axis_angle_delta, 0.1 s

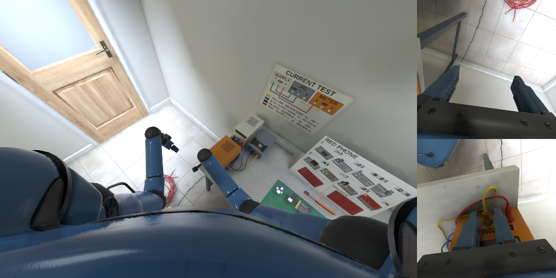R 429 31 52, 18 -13 -97, 63 78 1, 28. L 502 303 113, 23 -12 -97, 46 89 0, 94. Base. Camera 99 8 906, 52 6 -85, 12 -99 0

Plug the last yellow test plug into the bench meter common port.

right position: -0.9 0.6 3.4
left position: 0.0 0.0 0.0
base: 0.0 0.0 0.0
